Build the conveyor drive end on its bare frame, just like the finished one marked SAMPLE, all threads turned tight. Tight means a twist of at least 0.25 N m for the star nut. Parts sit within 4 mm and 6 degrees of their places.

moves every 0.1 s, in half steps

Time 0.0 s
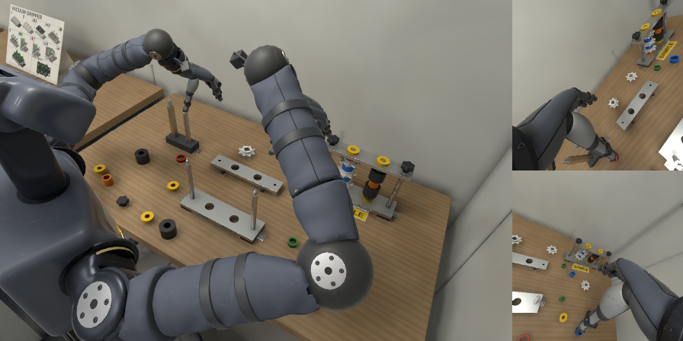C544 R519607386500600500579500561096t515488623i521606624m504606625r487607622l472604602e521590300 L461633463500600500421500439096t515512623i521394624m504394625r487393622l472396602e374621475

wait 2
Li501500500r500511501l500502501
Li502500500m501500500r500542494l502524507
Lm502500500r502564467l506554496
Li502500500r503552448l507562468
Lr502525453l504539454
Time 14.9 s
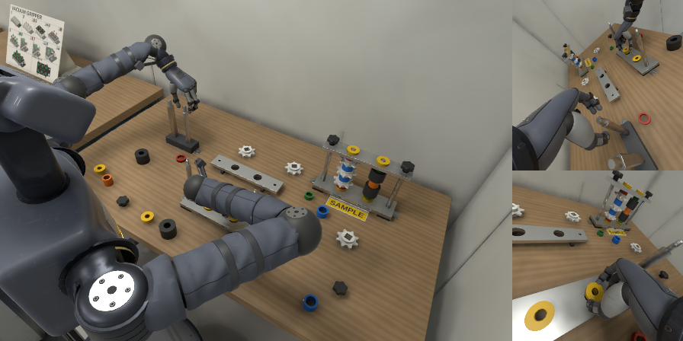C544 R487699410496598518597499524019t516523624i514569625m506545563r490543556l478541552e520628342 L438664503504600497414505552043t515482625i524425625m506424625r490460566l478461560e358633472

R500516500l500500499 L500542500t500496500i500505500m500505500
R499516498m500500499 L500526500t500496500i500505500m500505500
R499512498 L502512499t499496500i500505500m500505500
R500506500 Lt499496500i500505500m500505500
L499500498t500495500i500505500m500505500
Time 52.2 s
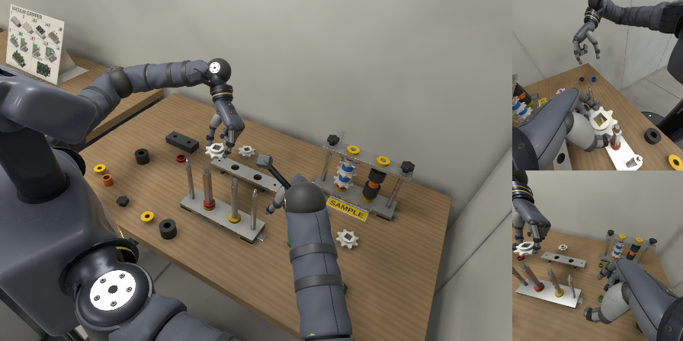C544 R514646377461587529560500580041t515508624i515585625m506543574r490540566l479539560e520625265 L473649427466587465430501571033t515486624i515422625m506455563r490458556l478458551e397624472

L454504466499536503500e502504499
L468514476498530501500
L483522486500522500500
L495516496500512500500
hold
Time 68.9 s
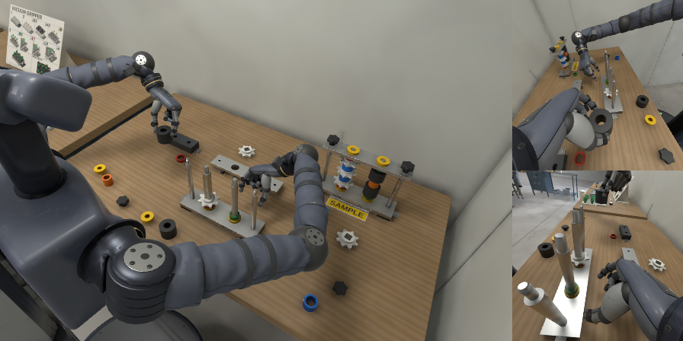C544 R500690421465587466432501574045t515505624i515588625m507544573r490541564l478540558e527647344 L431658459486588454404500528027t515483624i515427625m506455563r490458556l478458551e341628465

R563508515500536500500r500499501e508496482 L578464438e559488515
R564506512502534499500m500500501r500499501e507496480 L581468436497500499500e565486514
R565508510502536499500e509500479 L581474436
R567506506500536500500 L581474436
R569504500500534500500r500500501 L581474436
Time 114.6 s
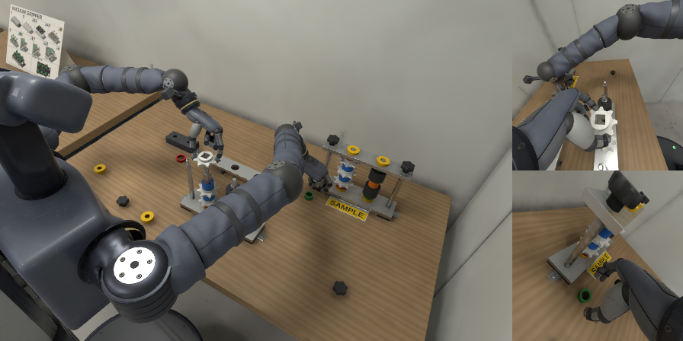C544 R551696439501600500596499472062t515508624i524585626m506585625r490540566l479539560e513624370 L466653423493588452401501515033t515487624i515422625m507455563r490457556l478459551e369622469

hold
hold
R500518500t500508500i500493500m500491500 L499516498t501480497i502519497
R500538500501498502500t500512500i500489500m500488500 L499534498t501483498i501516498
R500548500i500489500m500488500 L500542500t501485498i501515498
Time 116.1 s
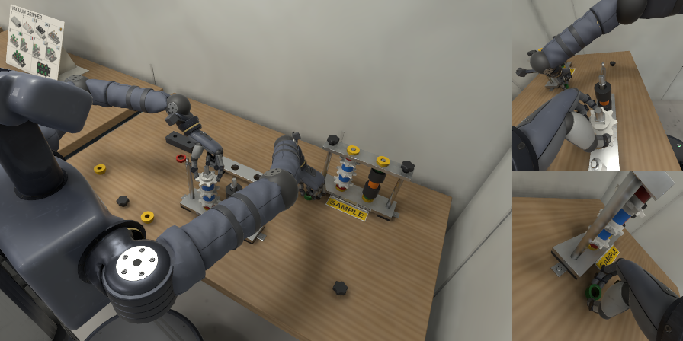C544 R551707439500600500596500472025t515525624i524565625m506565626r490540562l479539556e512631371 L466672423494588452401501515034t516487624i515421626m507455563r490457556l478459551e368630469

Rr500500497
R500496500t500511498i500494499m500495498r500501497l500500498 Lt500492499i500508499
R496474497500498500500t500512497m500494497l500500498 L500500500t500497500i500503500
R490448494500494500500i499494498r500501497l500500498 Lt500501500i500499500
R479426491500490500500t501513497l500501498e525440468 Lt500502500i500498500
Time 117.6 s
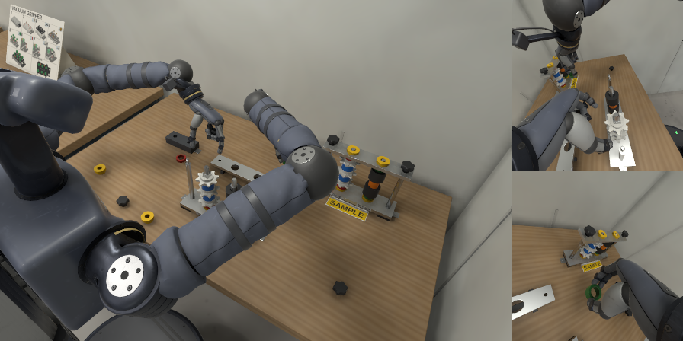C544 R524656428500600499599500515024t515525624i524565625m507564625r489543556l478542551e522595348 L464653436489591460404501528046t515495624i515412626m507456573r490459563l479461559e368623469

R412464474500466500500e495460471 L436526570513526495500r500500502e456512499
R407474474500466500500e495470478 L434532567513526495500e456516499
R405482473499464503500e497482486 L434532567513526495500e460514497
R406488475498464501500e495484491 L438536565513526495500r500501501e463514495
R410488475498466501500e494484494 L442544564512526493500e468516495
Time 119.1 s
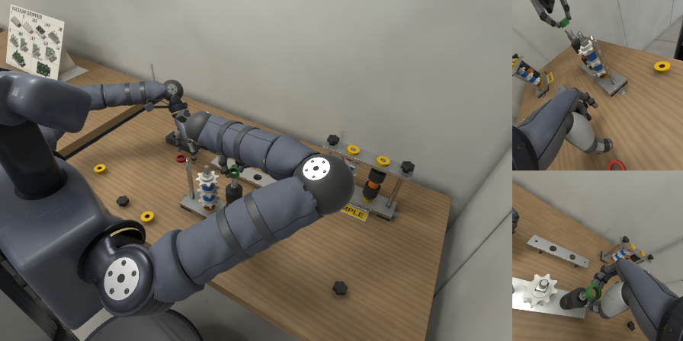C544 R486653410500600499572501570024t515525624i524565625m507564625r489543556l478542551e524589335 L442689467489599489429500571046t515495624i515412626m507456574r490460566l478461560e358638468

hold
hold
R500518500501500502500
R500534500
R502542499
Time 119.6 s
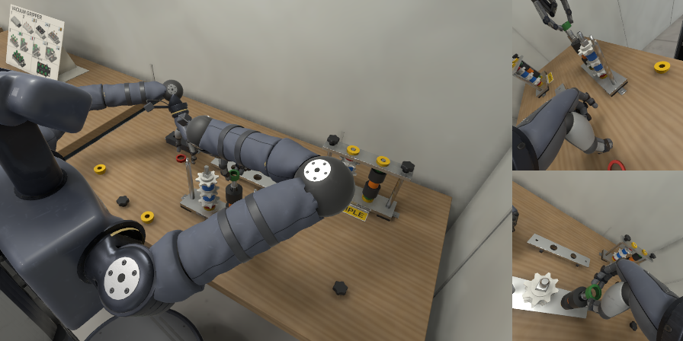C544 R487656410499600499572501569024t515525624i524565625m507564625r489543556l478542551e524591336 L442689467489599489429500571046t515495624i515412626m507456574r490460566l478461560e358638468

R500542500e502514512
R498536501 Le501490502
R498528501
R499524498
R501522497
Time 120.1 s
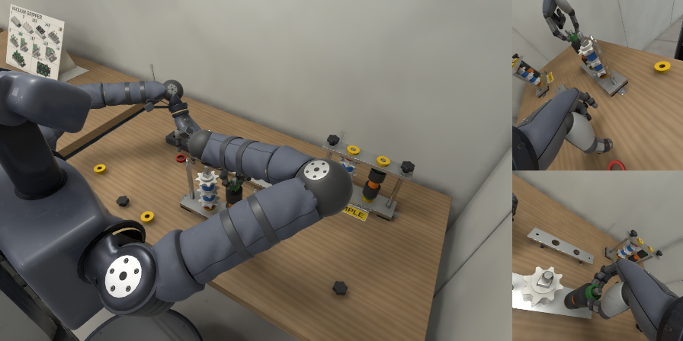C544 R486665410499600499572501570024t515525624i524565625m507564625r489543556l478542551e525594339 L442689467489599489429500571046t515495624i515412626m507456574r490460566l478461560e358637468

R502512499
R500504500
hold
hold
hold
Lt499501500i501497500m499500504
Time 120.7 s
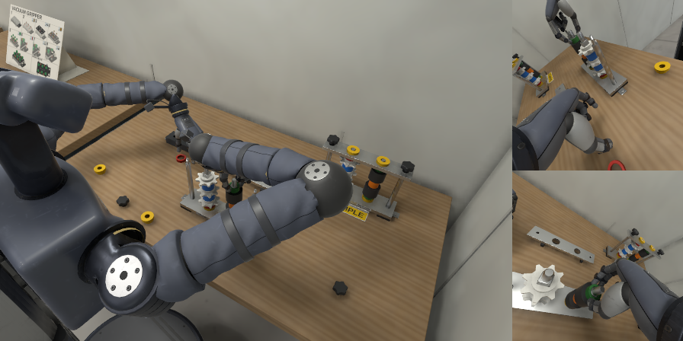C544 R487667410499600499572501570024t515525624i524564625m507564625r489543556l478542551e525595339 L442689467489599489429500571046t515495624i515412626m507456574r490460566l478461560e358637468

Lt499507500i504491500m499495522
Lt500513500i506487500m498472544
Lt500515499i506489500m499449545
Li505491498m500448528
Lm503464508
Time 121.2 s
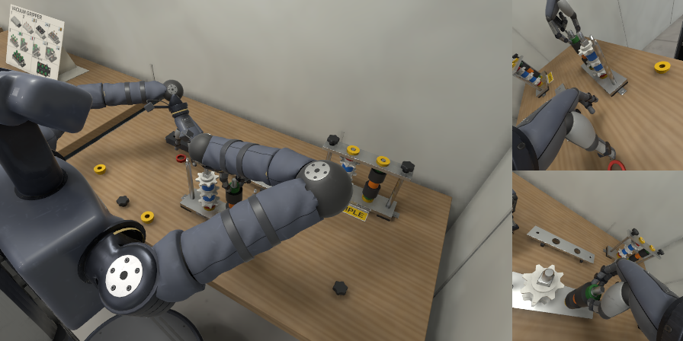C544 R487667410499600499572501570024t515525624i524564625m507564625r489543556l478542551e525595339 L442689467489599489429500571090t515510624i522398625m504412625r490460566l478461560e358637468

Li502496499m502481500
hold
Rt500511498i500496499m499495499 Lt500494501i501501500m500503500
Rt500505499i500498499m500498499 L491506517503502496500t500485501i500511501m500512500
Rt500499500i500501500m500501500 L479514537506502494500t500485501i500514501m500512500
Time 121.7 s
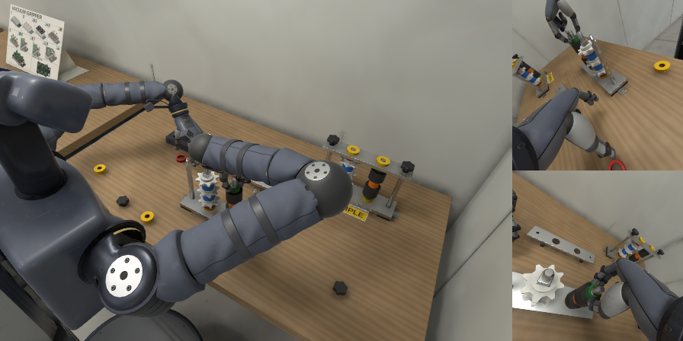C544 R487667410499600499572501570025t515525624i524565625m506565625r489543556l478542551e525595339 L442689468490599490430500571091t515506624i524399625m506400625r490460566l478461560e358637468

Rt500498500i500502500m501502500 L468522557509502491500t500489500i500512500m500511500
R500498500t500497500i500503500m500503500 L461528570512502489500i500503500m500505500
R501484497t500496500i500504500m500504500 L464526566512502489500i500499500m500501500
R504466495t500490500i500511500m500512500r500498504l500499503 L473518550509502491500i500502500m500502500
R520446487t500483500i500519500m500519500 L485510527
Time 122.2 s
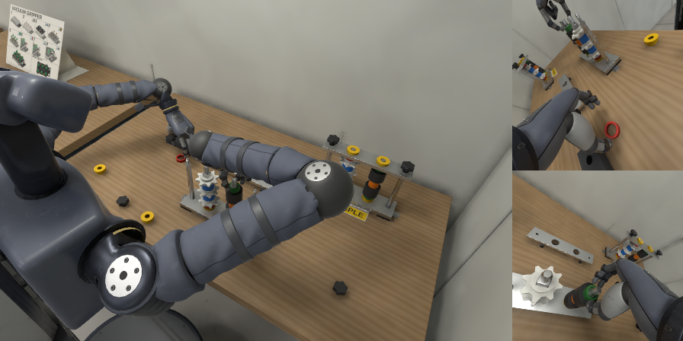C544 R487664410499600499572501570036t515519624i524571625m507571625r490543556l478542551e525594337 L433696484499600499431500572071t515495624i524409626m506409625r490460566l478461560e352640467

R537430480t500483500i500520500m500520500r500498507l501498506 L494504510503500498500
R560432480t500489500r500500504l501499503e507484427 L500500500
R577442487r500500504l501498503e509494426
R588454494l501499503e510506435
R592460501r500500502
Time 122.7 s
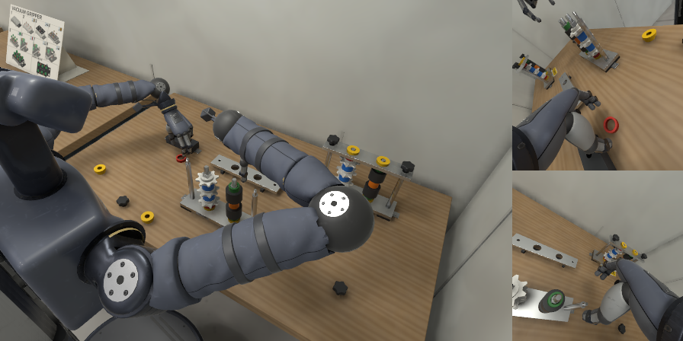C544 R504647406499600499572501570072t515503624i524590625m507590625r490541563l479539557e528592319 L433696485500600500431500572068t515495624i524412626m506411625r490460566l478461560e351640466

R592462504r500500502
R589458503502502499500l500500501
R573460503r500499501
R551466506
R528480505r500499501
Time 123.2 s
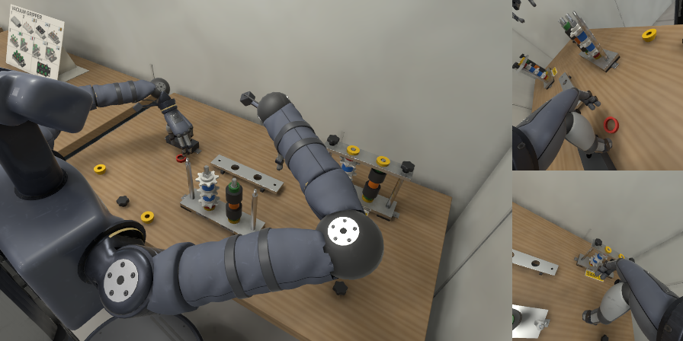C544 R525637407499600500572501569073t515503624i524590625m507590625r490540565l478539559e529594312 L433696485500600500431500572068t515495624i524412626m506411625r490460566l478461560e351640466

hold
hold
R499500498
Lt500497500i500502500m500503500
R500500500 L500516500t500489500i500510500m500511500
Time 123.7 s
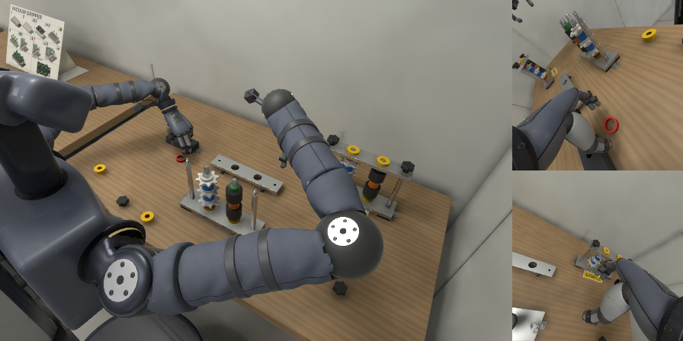C544 R526636407499600500572501569073t515503624i524591625m507590625r490540566l479539559e529594312 L433696485500600500431500572067t515494624i524412626m506412625r490460566l478461560e351640466

L500536500t500488500i500511500m500512500
L500546500t500488500i500511500m500512500
L501544502t500490500i500512500m500512500
L500534500t500491500i500511500m500510500e507506501
L502518499t500492500i500506500m500505500
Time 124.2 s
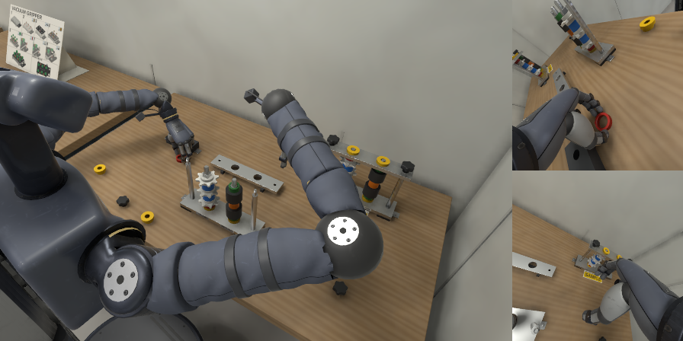C544 R526636408499600500572501569073t515503624i524591625m507590625r490540566l479539559e529594312 L433706485500600500431500572033t515478624i524430626m506430626r490460566l478461560e353644466

L500508500t500501500
L500506500498500501500t500497499i500502499m500502499r500500499l500500499
Lt501492498i499505499m500505498r500500497l501500497
L500500500t501490498
Lt501489498i499505499m500506499r500500497
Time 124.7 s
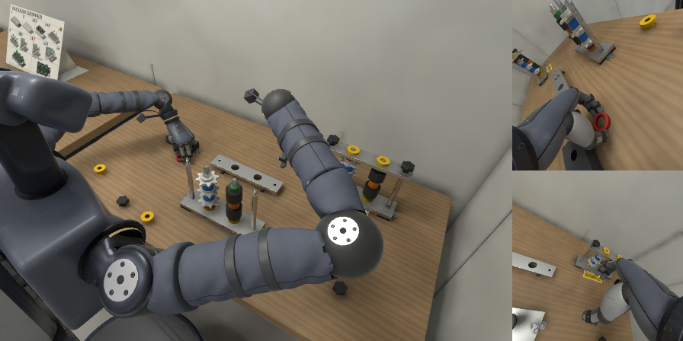C544 R526636408499600500572501569073t515503624i524591625m507590625r490540566l479539559e529594312 L433707485500600499431500572032t515478624i524432626m506431625r490460563l479461557e353644466

Lr500500497l501500497
hold
Lr500500497
R498500501500498500500 Lt500489498i500505499m500506498r500499497l500500498
R479508500500492500500 Lt500487497i499506498l500500498
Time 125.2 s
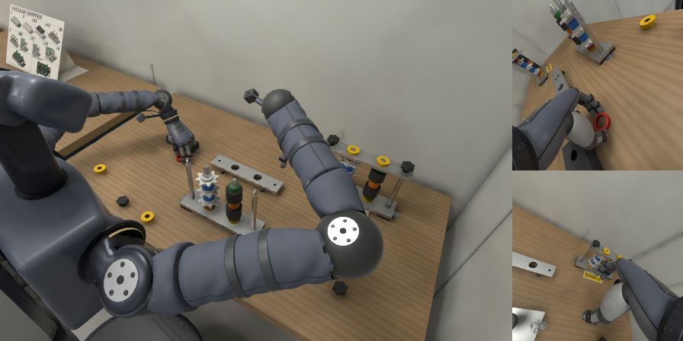C544 R525636408499600500572501570073t515503624i524591625m507590625r490540566l479539559e529594312 L433707485500600499431500572031t515478624i524432625m506432626r490460559l479461554e353644466

R454518500500484500500e500500500 Lm500507497r500499498l500499498
R429526501500476500500e499498503 Li499506499r500499498
R409528501500468500500e499498507 L499498498l500499499
R399530499500466500500 L502480495r499499499l500499499
R398528497500466500500 L506456490500504500500
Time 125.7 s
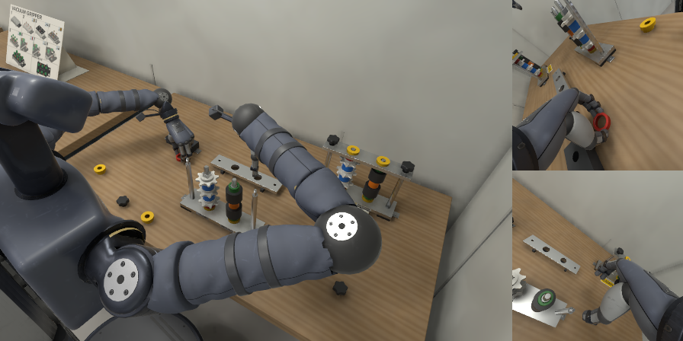C544 R503644407500600500551500586073t515503624i524591625m507590625r490540566l479539559e529594314 L433704485500600500431500573031t515478624i524432626m506432625r490459557l479459552e353643466

R399526495500468500500 L514434476500508500500
R398522493500470500500 L521422461500514500500t501487497r500499499l500499499
R397520491500470500500e492486539 L526416451500516500500
R397518491501470502500e488482544 L528418448500518500500
R396520494501472502500 L531422444498518501500
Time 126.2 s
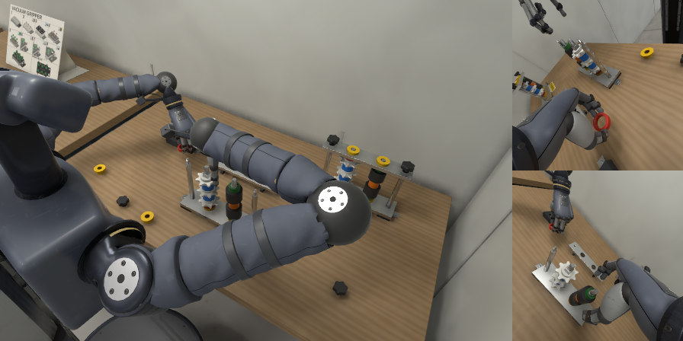C544 R475650405500600500525500597073t515503624i524591625m507590625r490540566l479539559e527591323 L439683473500600500442500582031t515478624i524432626m506432625r490458556l478458551e355637468

R399524495500474500500 L533426440498518501500
R403534499500474500500 L537430438498520501500e538472506
R404542501498474501500 L537432436500520500500e540470505
R411552504499476503500 L540436432500520500500e550474504
R414560507501478502500 L542440431498520501500e556476501
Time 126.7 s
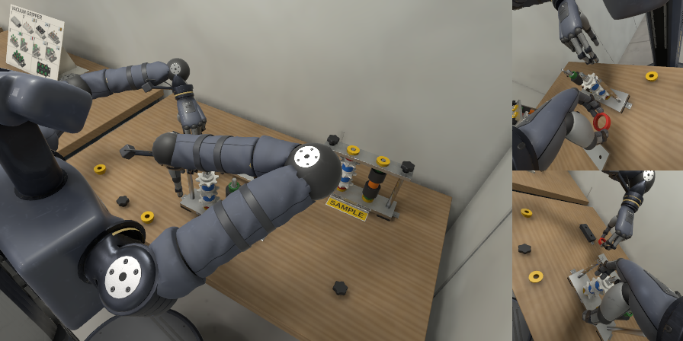C544 R449661405500600500501500600073t515503624i524591625m507590625r490540566l479539559e521591344 L450665456499600500458500591031t515478624i524432626m506432625r490458556l478458551e365629469

R421566510500482500500 L542442428498522501500
R425572514500484500500 L542446428500522500500
R431576516501484502500e457548588 L544448427500522500500
R430578514501482502500 L543448426498522501500
R432576513502484499500 L539462423498520501500
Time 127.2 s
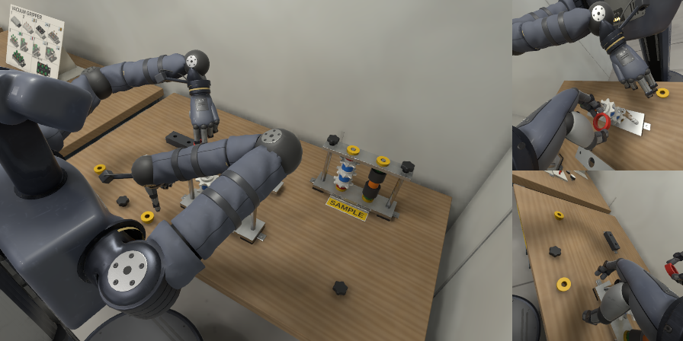C544 R429681409500600499485501599073t515503624i524591625m507591625r490540566l479539559e510602369 L461650436498600499478500598031t515478624i524432626m506432625r490458556l478458551e383623468

R434576514502484499500 L534486421500520500500
R443564513501486502500 L522506433499516498500e543496487
R457548510501490502500 L510520449499510498500
R475528505e485536518 L502518471500506500500
R491510500500498500500e494520506 L499508489
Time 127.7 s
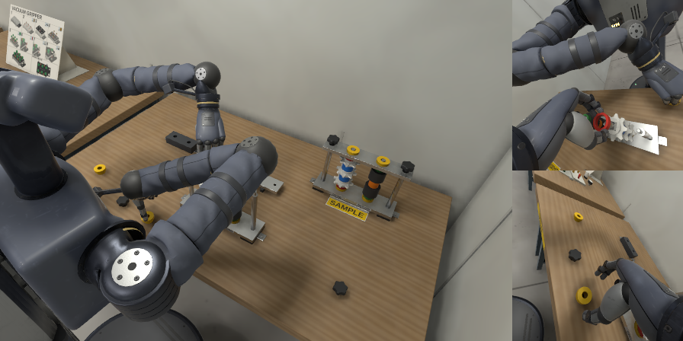C544 R418694411500600500476500597073t515503624i524591625m507591625r490540566l479539559e500616381 L465652422498600500489500599031t515478624i524432626m506432625r490458556l478458551e393622465

hold
hold
R500498500 L500500500
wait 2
R501498502
hold
